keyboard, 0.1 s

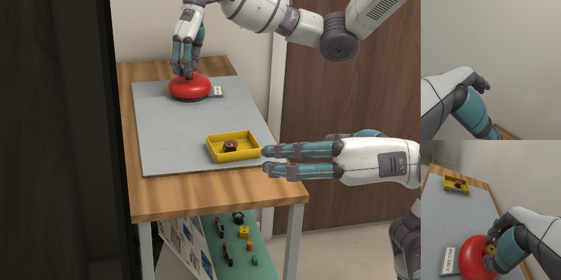R -57 594 1406, -1 100 -1, -43 -2 -90, 28, tips 22 34 153, 34 82 154, 9 82 154. L 149 442 725, -63 33 70, 77 16 61, 119, tips 21 13 152, 30 -130 154, 6 -130 154. Base. Camera 684, 0 51 86, 100 0 0

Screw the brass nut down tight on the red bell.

R> x2 thumb 0 2 0 index 0 -2 0
